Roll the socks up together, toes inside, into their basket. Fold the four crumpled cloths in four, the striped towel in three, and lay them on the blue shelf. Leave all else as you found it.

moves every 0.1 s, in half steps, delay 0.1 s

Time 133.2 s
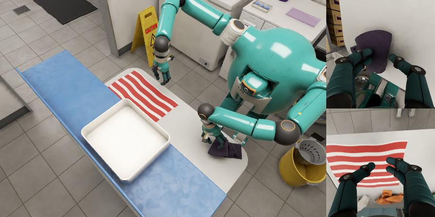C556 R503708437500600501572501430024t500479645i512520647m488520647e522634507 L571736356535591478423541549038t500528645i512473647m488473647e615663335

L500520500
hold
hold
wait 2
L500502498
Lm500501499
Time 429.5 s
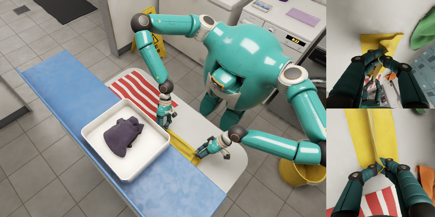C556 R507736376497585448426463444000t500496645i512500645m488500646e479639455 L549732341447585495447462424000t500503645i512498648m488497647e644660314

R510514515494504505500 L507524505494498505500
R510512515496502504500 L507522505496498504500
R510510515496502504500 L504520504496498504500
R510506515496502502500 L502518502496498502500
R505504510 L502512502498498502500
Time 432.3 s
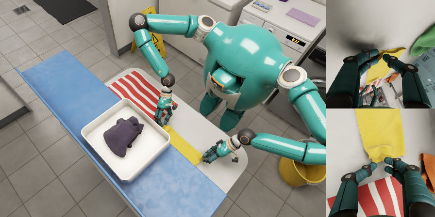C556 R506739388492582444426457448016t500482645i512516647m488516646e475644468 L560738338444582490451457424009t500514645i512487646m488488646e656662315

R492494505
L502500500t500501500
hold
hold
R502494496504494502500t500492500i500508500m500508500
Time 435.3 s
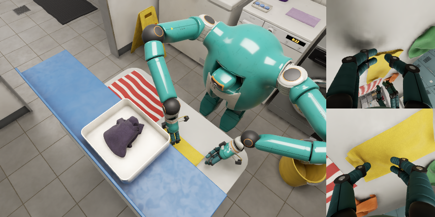C556 R516730364506600493537491407044t500469645i512530647m488530646e493634430 L562736335445583492449459424016t500517646i512484647m488485647e657658316

R515506476505474506500
R514506478503476506500
R514510482502478504500
R514516482502478504500
R512524483502480502500
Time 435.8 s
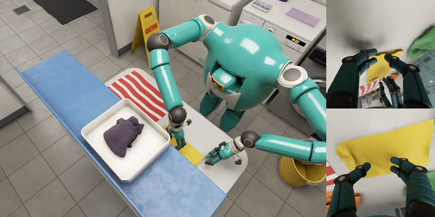C556 R520732357502600498560497420044t500469645i512530647m488530646e498638422 L562736335445583492449459424016t500517646i512484647m488485647e657658316

R512526485502480502500e518520478
R512528485502482502500e520518478
R511526487500484502500
R507516493500490502500
R502504498
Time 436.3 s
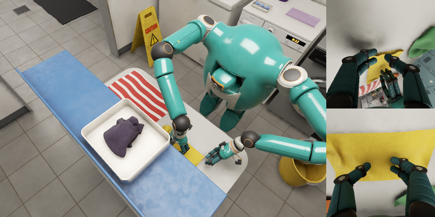C556 R523739354500600500572500431044t500469645i512530647m488530646e503644416 L562737335445583492449459424016t500517646i512484647m488485647e657658316

hold
hold
R498510502
R496520502
R496516502
hold
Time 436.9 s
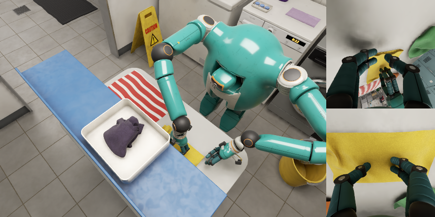C556 R523741354500600500573500431044t500469645i512530647m488530646e503646416 L562736335445583492449459424016t500517646i512484647m488485647e657658316

hold
hold
R500502500
R500504500
R500506500
R500506500
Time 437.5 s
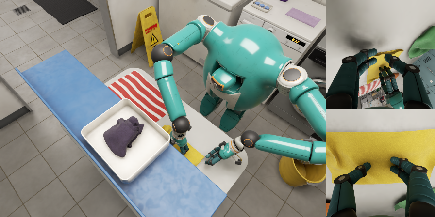C556 R523742354500600500573500431044t500469645i512530647m488530646e503647416 L562736335445583492449459424016t500517646i512484647m488485647e657658316

R500506500
R500506500
hold
Rt500501500
hold
hold
Rt500505500i500495500m500495500
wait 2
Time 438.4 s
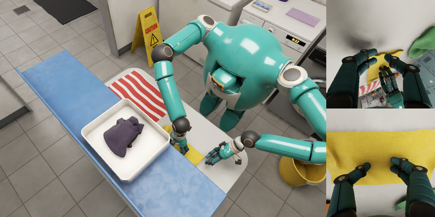C556 R523743354500600500573500431043t500469645i512529646m488529646e503647415 L562737336445583492449459424016t500517646i512484647m488485647e657658316

Rt500504500i500495500m500495500
R500504502t500504500i500495500m500496500
Rt500504500m500496500
R500504500t500504500i500496500m500496500
Rt500504500i500496500m500496500
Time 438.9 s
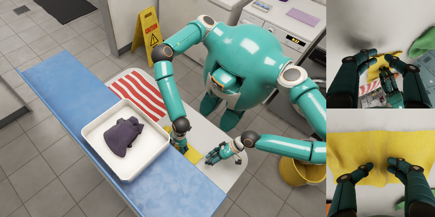C556 R523743354500600500573500431030t500475645i512522646m488522646e503647416 L562736336445583492449459424016t500517646i512484647m488485647e657658316

Rt500504500i500496500m500496500
Rt500504500i500496500m500496500
R500506502t500504500i500496500m500496500
Rt500504500i500496500m500496500
Rt500504500i500496500m500496500
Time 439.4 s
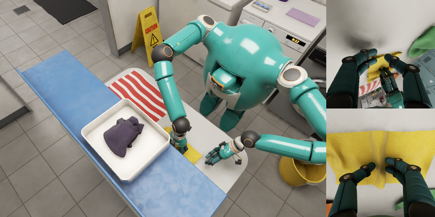C556 R523743354500600500573500431020t500480645i512517646m488517646e503647415 L562736335445583492449459424016t500517646i512484647m488485647e657658316

Ri500496500m500496500
Rt500503501i500496501m500496501
Rt500503501i500496501m500496501
Rt500504500i500496500m500495500
R500506500t500505500i500494500m500494500
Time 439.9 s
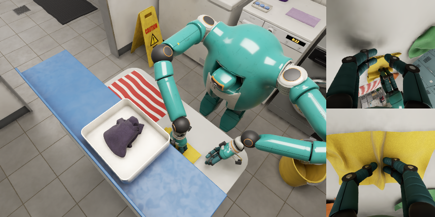C556 R523742354500600499573500431011t500484646i512513647m488512647e503647416 L562736336445583492449459424016t500517646i512484647m488485647e657658316

Rt500505500i500494500m500494500
Rt500505500i500494500m500494500
R498506502t500506499i500494499m500493499
Rt500506499i500493499m500493499
R498506502t500501499i500493499m500497499
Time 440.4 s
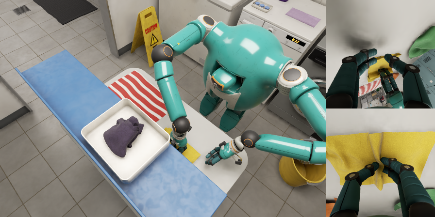C556 R523742354500600499573500431002t500488646i512507647m488507648e503647416 L562736336445583492449459424016t500517646i512484647m488485647e657658316

Rt500503499i500498499m500496498
R498506502t500515493i500490495m500487494
R498504502t500526486i500482490m500478489
Rt500533479i500476485m500472484
R500504502
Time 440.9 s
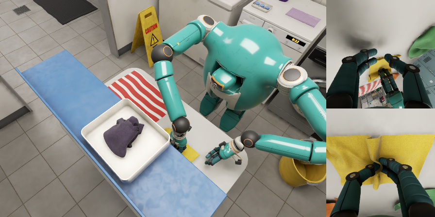C556 R523742354500600499573500432000t500490645i512503646m488505647e503647416 L562736335445583492449459424016t500517646i512484647m488485647e657658316

R500506500i500477486
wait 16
R500506502
hold
hold
hold
hold
hold
hold
hold
hold
hold
hold
R500496500
R500488500
R500482500
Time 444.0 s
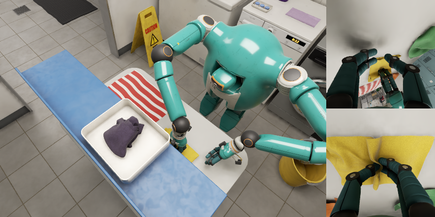C556 R523742354500600500573500432000t500491645i512503646m488505647e503647416 L562736336445583492449459424016t500517646i512484647m488485647e657658316

R500478502
R500476500
R500474500
R500472500
R500470500
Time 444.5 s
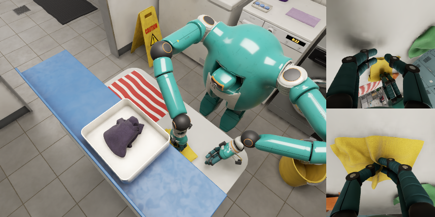C556 R523736354500600500573500431000t500491645i512503646m488505647e502643417 L562736335445583492449459424016t500517646i512484647m488485647e657658316

R500468500502498500500
R500464500e504476504
R500462500
R500462500
R500464500
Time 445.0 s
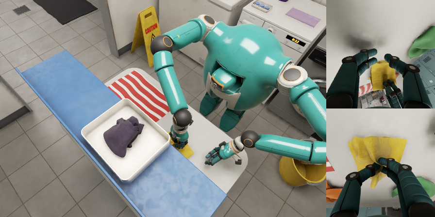C556 R522727354500600500573500432000t500491645i512503646m488504647e502638418 L562736335445583492449459424016t500517646i512484647m488485647e657658316

R500462500
R500464498
R500464500
R500466500e503480506
R500468500e505480506
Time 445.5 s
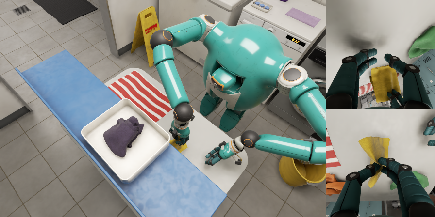C556 R522717354500600500573500432000t500491645i512503646m488504647e502633420 L562736335445583492449459424016t500517646i512484647m488485647e657658316

R500472500e502486504
R500474500e502486504
R500478500
R500476498
R500480500
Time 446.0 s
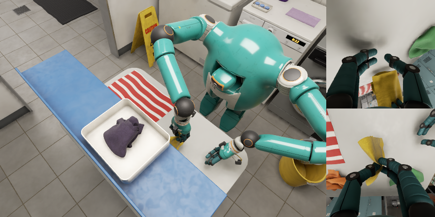C556 R522709354500600500573500432000t500491645i512503646m488504647e503628422 L562736335445583492449459424016t500517646i512484647m488485647e657658316

R500482500
R500488500
hold
hold
hold
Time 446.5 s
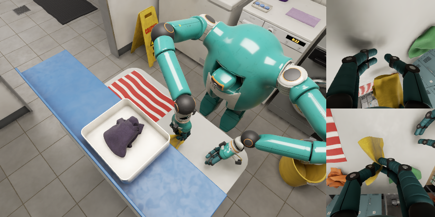C556 R522705354500600500573500432000t500491645i512503646m488504647e503627422 L562736335445583492449459424016t500517646i512484647m488485647e657658316

hold
hold
hold
hold
hold
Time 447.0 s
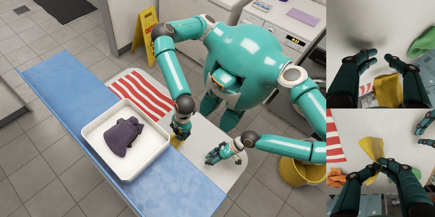C556 R522705354500600500573500432000t500491645i512503646m488504647e503627422 L562736335445583492449459424016t500517646i512484647m488485647e657658316

hold
R496488502500494500500
R492474505502488500500
R490466505502484502500
R490468505500484502500
R490466505500484502500
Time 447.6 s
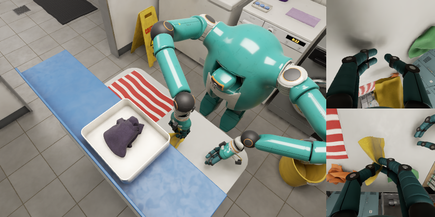C556 R521701354499600501578501438000t500491645i512503646m488504647e503626424 L562736335445583492449459424016t500517646i512484647m488485647e657658316

R491466507502484502500e503480510
R489466507502484504500
R489464507500484504500
R487462507500482502500
R485460510502480502500
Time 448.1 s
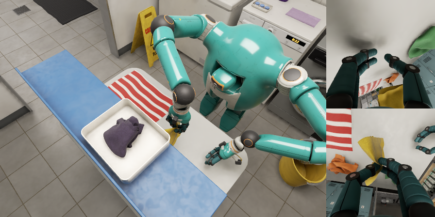C556 R518691356497600502587504450000t500491645i512503646m488504647e503621426 L562736335445583492449459424016t500517646i512484647m488485647e657658316

R485458510502480504500
R487456509500480504500
R485454510500480502500e500480516
R483452512502478502500e502478518
R481450514502476504500
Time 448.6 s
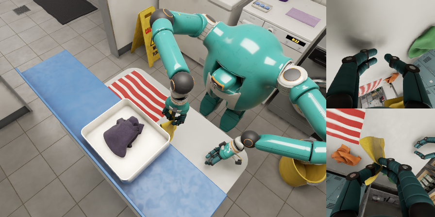C556 R514680359494600502594506467000t500491645i512503646m488504647e502617430 L562736335445583492449459424016t500517646i512484647m488485647e657658316

R482450516502476504500
R480448516501476506500
R480444516499474508500
R478442521499474510500
R476440523499474512500e501470530
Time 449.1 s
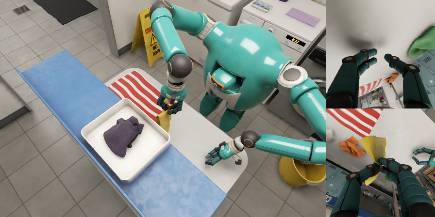C556 R509666363490599501599510490000t500491645i512503646m488504647e502612436 L562736335445583492449459424016t500517646i512484647m488485647e657658316

R475436525497474512500e500472534
R475436525497474512500e498476536
R471438527499474510500e498478536
R469434528497472512500e498476540
R469432530497472512500e498478540
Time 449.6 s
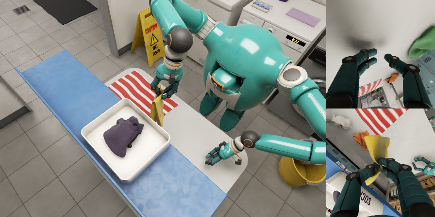C556 R502649370480598495597521514000t500491645i512503646m488504647e501605444 L562737336445583492449459424016t500517646i512484647m488485647e657658316

R469438530497472512500
R467438530497472512500
R469438530497472512500
R469442528497472512500
R469446526497474512500
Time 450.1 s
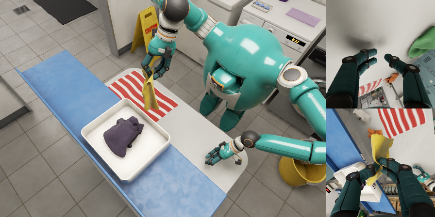C556 R493631377471595486587532538000t500491645i512503646m488504647e500601455 L562736335445583492449459424016t500517646i512484647m488485647e657658316

R462450524494476515500e496490539
R458450519490480517500
R449448512486482518500
R440452503486482518500
R437458495486482518500
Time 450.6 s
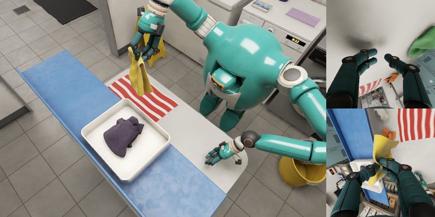C556 R482617383463589472572546552000t500491645i512503646m488504647e499599465 L562736336445583492449459424016t500517646i512484647m488485647e657658316

R438466489486484518500
R446474482486484516500
R453484477487486513500
R457492473493492509500e499504494
R461500470496496504500
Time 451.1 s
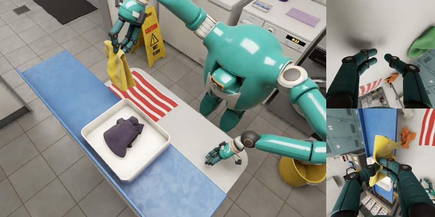C556 R466608379456578456555562555000t500491645i512503646m488504647e496602468 L562736335445583492449459424016t500517646i512484647m488485647e657658316

R466500465
R466504465498500502500
R466502465
R464504468
R466504467498500502500
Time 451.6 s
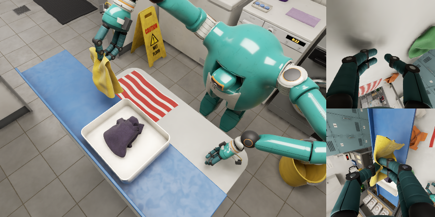C556 R456608370455576453553565555000t500491645i512503646m488504647e497603459 L562736335445583492449459424016t500517646i512484647m488485647e657658316

R466506465
R466506465
R468506465
R468508465498502502500
R468510465
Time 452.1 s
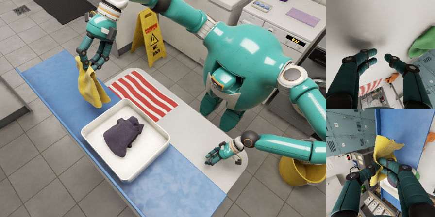C556 R447610361455576453552565555000t500491645i512503646m488504647e500606445 L562736335445583492449459424016t500517646i512484647m488485647e657658316

R470510469498500502500
R479510478
R489506489
hold
hold
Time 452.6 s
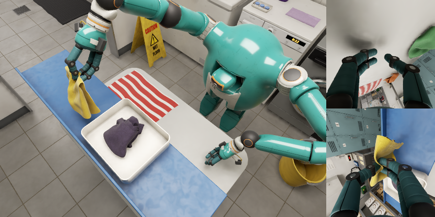C556 R441612355454575452552566554000t500491645i512503646m488504647e509610429 L562736335445583492449459424016t500517646i512484647m488485647e657658316

hold
hold
hold
hold
hold
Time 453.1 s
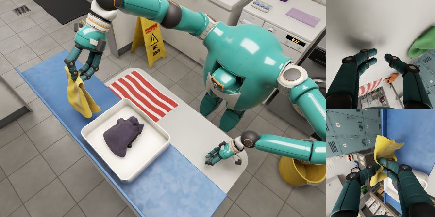C556 R440612355454575452552566554000t500491645i512503646m488504647e509610429 L562736335445583492449459424016t500517646i512484647m488485647e657658316

hold
hold
hold
hold
hold
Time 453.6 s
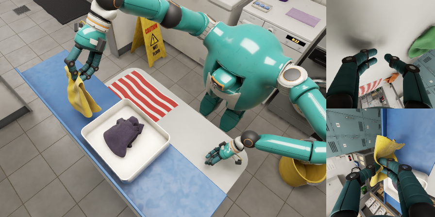C556 R440612355454575452552566554000t500491645i512503646m488504647e509610429 L562736335445583492449459424016t500517646i512484647m488485647e657658316

hold
R495496494496500502500
R491490489493500507500
R488490485493500507500e503504494
R486492483491500507500
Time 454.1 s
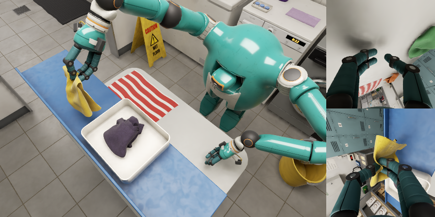C556 R440611353452572450550569552000t500491645i512503646m488504647e508610430 L562736335445583492449459424016t500517646i512484647m488485647e657658316

R486492481491500509500
R484490484491502511500e486504516
R484496482489502509500
R482500482487500509500
R479504478489500511500
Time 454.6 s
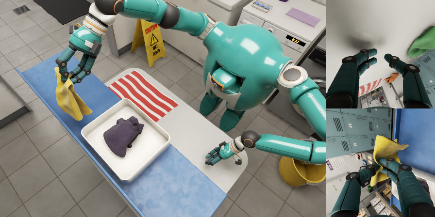C556 R436609349446564445545577546000t500491645i512503646m488504647e506611431 L562736335445583492449459424016t500517646i512484647m488485647e657658316

R479504476489500511500
R479512474489500509500
R477520476489500509500
R484528486491500509500
R494534497
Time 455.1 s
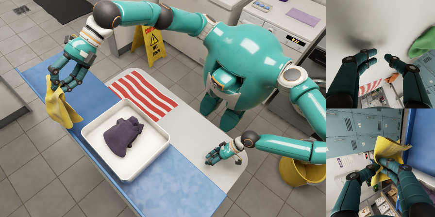C556 R430612342441553439537585538000t500491645i512503646m488504647e501615434 L562736335445583492449459424016t500517646i512484647m488485647e657658316

R502532504
R509530507
R516520516502498498500
R521512524
R525508527504500496500
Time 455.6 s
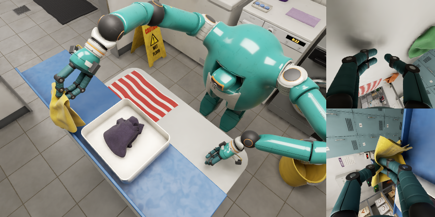C556 R431620344440551438535586536000t500491645i512503646m488504647e493617444 L562736335445583492449459424016t500517646i512484647m488485647e657658316

R525508525
R522508522504500498500
R520510520
R516510518502500498500
R514510517502500498500
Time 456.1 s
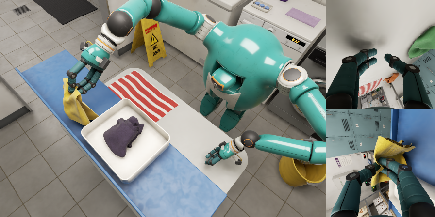C556 R437622350441553440537585538000t500491645i512503646m488504647e489616453 L562736335445583492449459424016t500517646i512484647m488485647e657658316

R514510515502500498500
R513510513502500498500
R513510513502500498500
R511510511
R505506508
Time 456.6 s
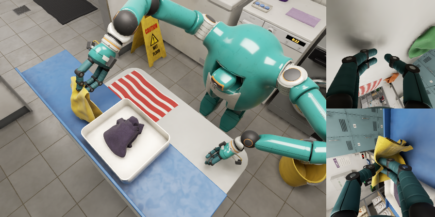C556 R441625354442555440539583539000t500491645i512503646m488504647e488615458 L562736335445583492449459424016t500517646i512484647m488485647e657658316

hold
R500500500502498500500
hold
R502500500500500500500
hold
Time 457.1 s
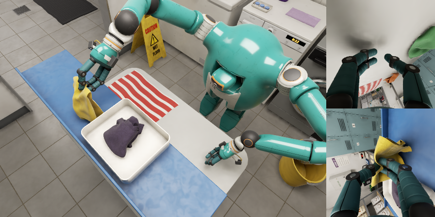C556 R441626355442556440539583540000t500491645i512503646m488504647e487616460 L562736335445583492449459424016t500517646i512484647m488485647e657658316

R500500500
hold
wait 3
R498486498496500502500
R495472494494500505500
R493464493493500507500
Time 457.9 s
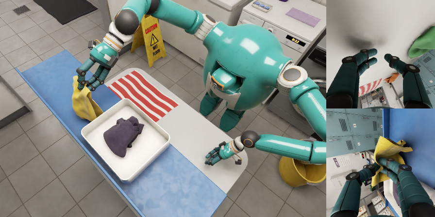C556 R441624355442554440538584539000t500491645i512503646m488504647e487615460 L562736335445583492449459424016t500517646i512484647m488485647e657658316

R493464491491500509500
R489466489491500509500
R484468486489500511500
R479470478485500514500e505494489
R475474473483500514500e505498487
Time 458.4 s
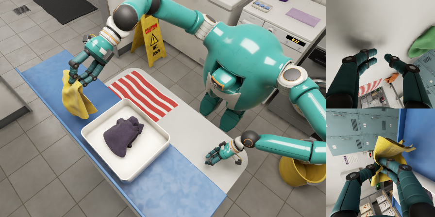C556 R438614351437543435530590531000t500491645i512503646m488504647e489615458 L562736335445583492449459424016t500517646i512484647m488485647e657658316

R468478465484500516500e501508476
R461482460482500518500
R459488458482500518500
R461490460482500516500
R466500464485502514500
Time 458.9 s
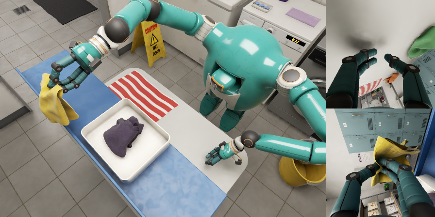C556 R428609341432523430516597517000t500491645i512503646m488504647e489617451 L562736335445583492449459424016t500517646i512484647m488485647e657658315

R468504467487502511500
R471506471489500509500
R473506473491500509500
R477506476491500509500
R482508480493500507500
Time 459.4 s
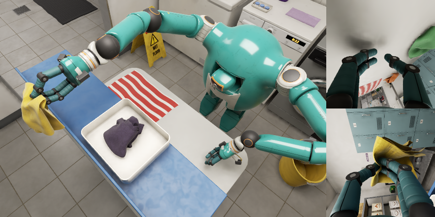C556 R420610333431509429506600506000t500491645i512503646m488504647e490623441 L562736335445583492449459424016t500517646i512484647m488485647e657658315

R489506487496500504500
R495500494498500502500
hold
hold
hold
